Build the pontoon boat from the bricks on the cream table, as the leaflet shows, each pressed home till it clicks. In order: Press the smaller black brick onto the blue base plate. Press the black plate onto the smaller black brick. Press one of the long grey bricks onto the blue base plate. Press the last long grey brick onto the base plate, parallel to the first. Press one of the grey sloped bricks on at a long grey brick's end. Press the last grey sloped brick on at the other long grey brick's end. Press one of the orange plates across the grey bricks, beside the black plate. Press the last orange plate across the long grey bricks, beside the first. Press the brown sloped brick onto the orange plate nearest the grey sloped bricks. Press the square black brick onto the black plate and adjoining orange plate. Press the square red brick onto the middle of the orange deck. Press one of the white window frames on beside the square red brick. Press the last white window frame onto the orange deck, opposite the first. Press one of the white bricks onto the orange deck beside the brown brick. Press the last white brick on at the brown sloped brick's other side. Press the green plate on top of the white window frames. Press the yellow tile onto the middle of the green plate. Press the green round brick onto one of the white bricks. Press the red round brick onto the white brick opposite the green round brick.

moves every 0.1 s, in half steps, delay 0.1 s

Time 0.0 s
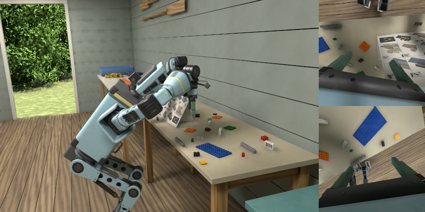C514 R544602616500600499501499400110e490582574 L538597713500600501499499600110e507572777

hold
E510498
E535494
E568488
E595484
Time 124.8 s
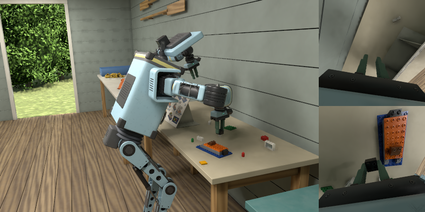C514 R585638629500600501421500439030e562569556 L570580785529595510420530448025e492544823

R494506381500510500500
R496512389500510500500e398490463
R496528421498508499500e435498479
R498540455e471502493 Le502502501
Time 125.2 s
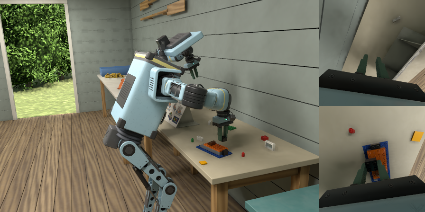C514 R584639603500600501417500445030e537566544 L570580785529595510420530448025e492545823

R502532482
R501520496
hold
hold
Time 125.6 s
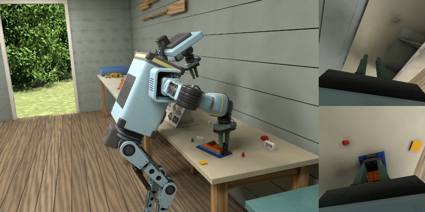C514 R584646597500600500416500446030e534567543 L571580785529595510420530448025e493545823

hold
hold
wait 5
R500502500
R502506501500502500500
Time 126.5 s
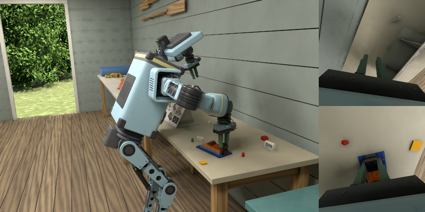C514 R584646597500600500416500446030e534567543 L570580785529595510420530448025e493545823

R502506501
R501506498
R501510498
R501514498
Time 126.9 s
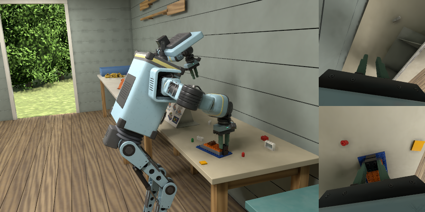C514 R584647597500600500415500447030e535567543 L570580785529595510420530448025e493545823

R501520498
R501526498
hold
hold
R501512498
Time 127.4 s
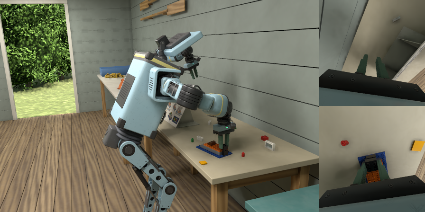C514 R584647597501600499415500447030e535567543 L570580786529595510420530448025e493545823

R501500498
R500498500
R500498500
R500502500
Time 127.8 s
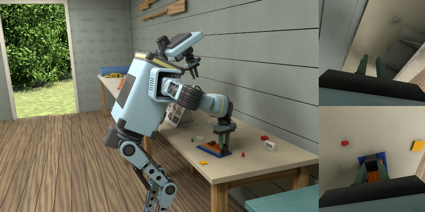C514 R584647597500600500415500447030e535567543 L571581785529595510420530448025e493545823

R501506498
R501512498
R501516498
R501522498
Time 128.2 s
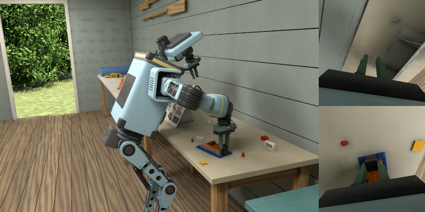C514 R584648597500600500415500447030e535567543 L570580785529595510420530448025e493545823

R499524497
R499526497
hold
hold
R501514498
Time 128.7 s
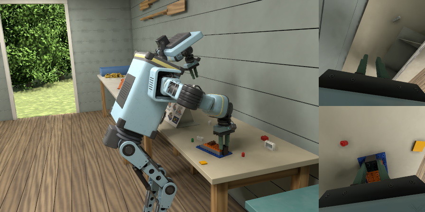C514 R584648597501600500415500447030e536567543 L570581786529595510420530448025e493545823

R500504500500500500510
R500502500
hold
hold
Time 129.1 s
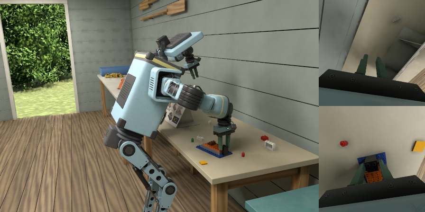C514 R584649597500600500415500447040e535567543 L571580785529595510420530448025e493545823

R500494500 L499504502500500500525
R500472500 L502520507499498502500
R503448503 L505542516499494504500
R510426514501500498500 L516570535496488507500e503518503
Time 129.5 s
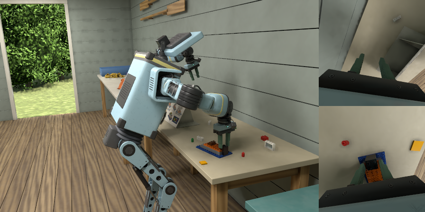C514 R584645597501600500415500447040e535566543 L571583786528596510420529447049e492546823

R520414530502500494500 L526592550494484511500
R533410553503500490500 L532602558494480513500
R544410571504500489500 L533606561494478513500
R551412582504500487500 L533604561494478513500
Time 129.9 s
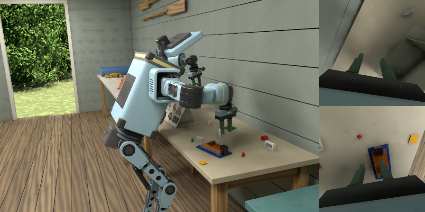C514 R589626605506600501416506447040e536565543 L576603797518598509426520436050e495551824

R555410585504500487500 L533602561494480513500
R555410585506500487500e587480543 L534602559492480512500e545528491
R553410582507500485500e583470548 L534602559492478512500
R553410582505500485500 L532598557492478512500
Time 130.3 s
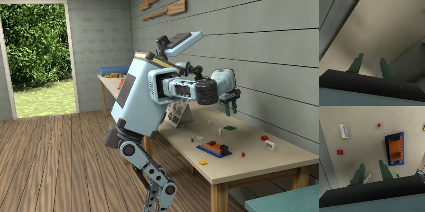C514 R601606623516599505417516447040e555563551 L583625810507600506435509425050e503558822

R553410582504500487500 L530592552491480510500
R552412580504500487500 L523566539494486506500
R544418571504500487500 L514538523497492503500
R531440548504500489500 L506514508
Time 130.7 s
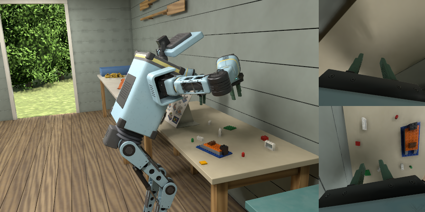C514 R612587641526596508419526448040e571556564 L588642820499600501445500417050e513566818

R517466524
R507486511
hold
hold
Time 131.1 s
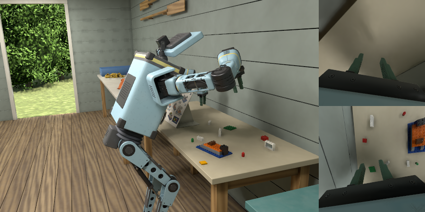C514 R615580646529595509420530448040e577552570 L589643820500600501445500416050e514567818

R501500498
hold
B500497494
B501493484
B501487473
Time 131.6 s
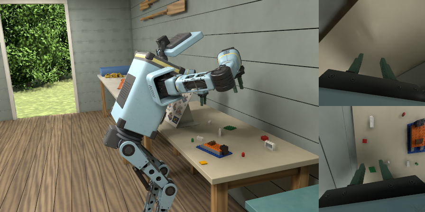C514 R615580644530595509419530449040e576552569 L590643819500600500444500417050e515567817

B501482462
B500477452
B500473442
B501469435
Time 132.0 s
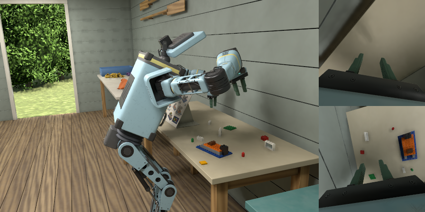C514 R612580619530595505414530459040e566552553 L610643796500600500435500424050e532567806

B501466430
B500464426
B500464423
B500464422
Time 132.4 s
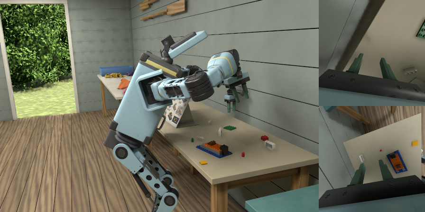C514 R601581578531595499407530479040e542552524 L636643751500600501420500440050e561567778

B500464423
B500465425
B500466429
B500469436
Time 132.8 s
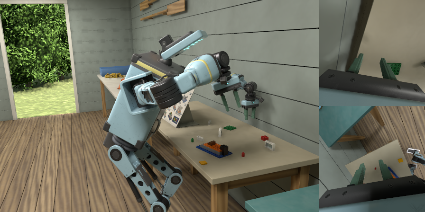C514 R579581538530595492405530501040e509552499 L652643699500600501408500460050e586567742

B501473443
B501478452
R501500504 B501482462
B501487472
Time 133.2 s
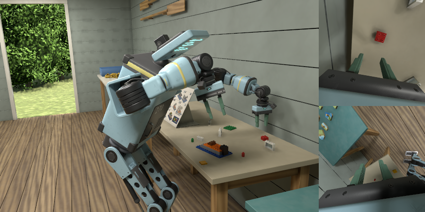C514 R558581513528595487406530516040e481552485 L656643660500600501403500475050e599567711

B500492483
hold
hold
hold
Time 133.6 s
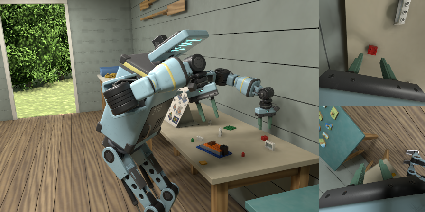C514 R551581507527595486407530520040e471552481 L656643650500600501402501479050e602567700

hold
hold
hold
hold
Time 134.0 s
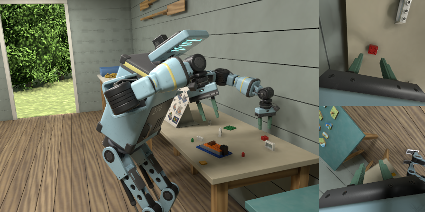C514 R552581508527595486407530520040e471552481 L656643650500600501402500479050e602567701

L500522496
L500542491
L499558489500498500500
L501560488500498500483
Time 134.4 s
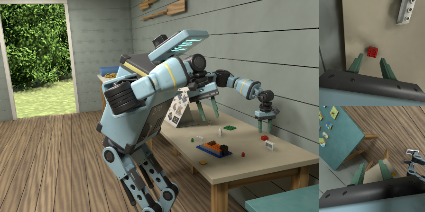C514 R552581508527595486407530520040e471552481 L656649649500600501402500479050e602570699

L501546493
L500524496
hold
hold
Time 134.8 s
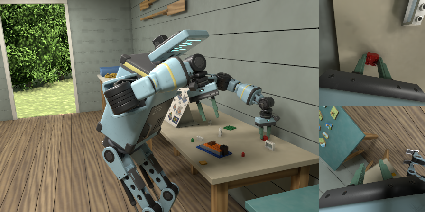C514 R552581508527595486407530520040e471552481 L656657647500600501402500478033e603574696

L500500500500500500468
hold
hold
hold
L496470497
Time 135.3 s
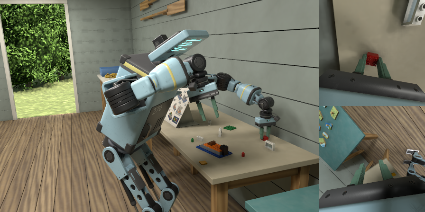C514 R552581508527595486407530520040e471552481 L656657647500600501402500478031e603574696

L487438493500498500500
L460414480500494500500
L430416464501492502500
L410440452500490500500e495464521
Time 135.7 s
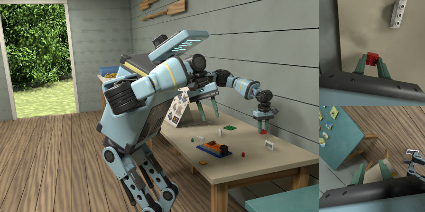C514 R552581508527595486407530520040e471552481 L650643644501600501403501476031e602569700

L400470445498486501500e497474511
L395490444499486503500
L393498445501486502500
L392502443501486502500
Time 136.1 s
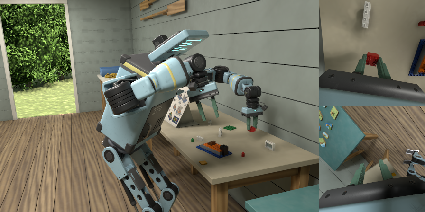C514 R552580508527595486407530520040e471552481 L629637633500600501406500467031e601563703

L394500442499486503500
L394500442498486501500
L392500443500486500500e512494453
L395500444500486500500e513494442
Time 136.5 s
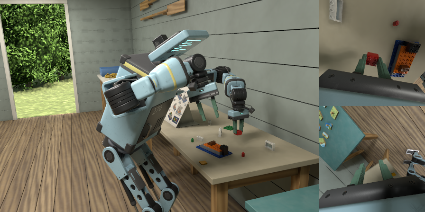C514 R552581508527595486407530520040e471552481 L606637621500600500410500457031e603563697

L398502445501486502500e512500435
L398512446499488503500e509510430
L407522451498488501500e506514429
L435538466
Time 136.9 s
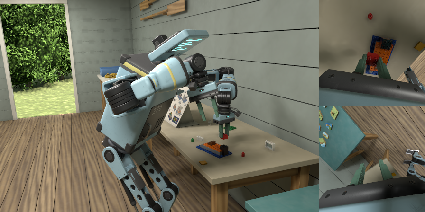C514 R552580508527595486407530520040e471552481 L584639609500600500414500449031e605563683

L466544482500496500500
L487534493
L497520499
hold
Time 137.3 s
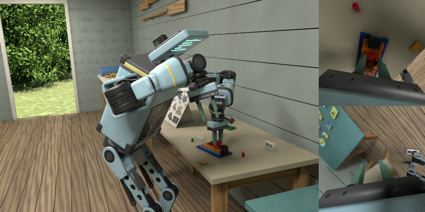C514 R552581508527595486407530520040e471552481 L577646606500600500416500446031e605569674

hold
hold
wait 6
L503504501
L505506504501500502500
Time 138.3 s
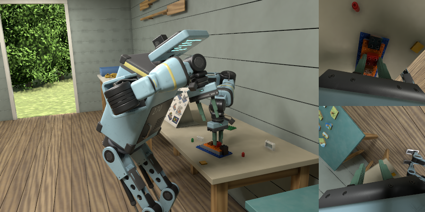C514 R552581508527595486407530520040e471552481 L577647606500600500416500446031e605569674

L503506505
L499506503
L498510501
L498518501
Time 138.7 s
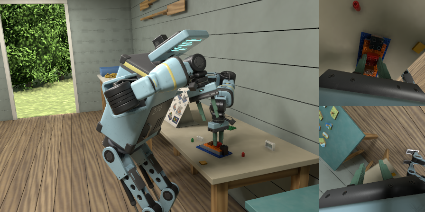C514 R552580508527595486407530520040e471552481 L578648606499600501416500446031e605570675

L498526501
L498532501
hold
hold
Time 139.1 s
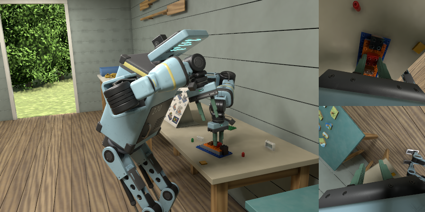C514 R551580508527595486407530520040e471552481 L578648606500600501416500446031e605570674

L500516500
L500502500
L500498500
hold
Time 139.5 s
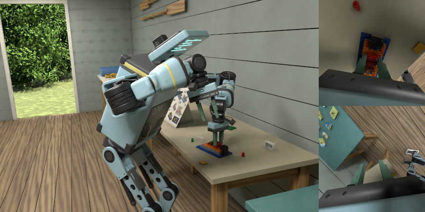C514 R552581508527595486407530520040e471552481 L578648606499600501416500446031e605570675

L496502502
L496506502
L498512501
L500518500
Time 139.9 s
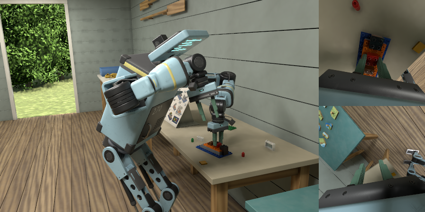C514 R552580508527595486407530520040e471552481 L577648606499600501416500446031e605570675

L500526500500500500500
L500528500e500508496
L500530500
hold
